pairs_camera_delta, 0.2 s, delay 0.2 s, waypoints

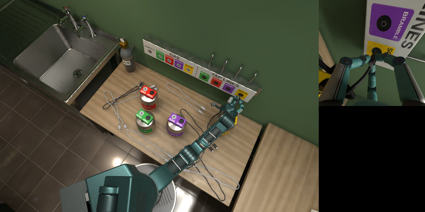R 457 -29 1101, 67 -54 51, 38 -34 -86, 13, tips 0 -13 151, 15 9 151, -12 7 151. Base. Camera 1293, -2 -41 -91

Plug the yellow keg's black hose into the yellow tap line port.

position x=+7 y=-9 z=+4 rotation rx=+0.6 ry=+0.4 rz=+0.3 grip=-13 thumb thumb_x=+0 thumb_y=+18 thumb_z=-10 index index_x=-23 index_y=-13 index_z=-15 middle middle_x=+24 middle_y=-14 middle_z=-16 | base forward=+0 left=+0 turn_left=+0.1
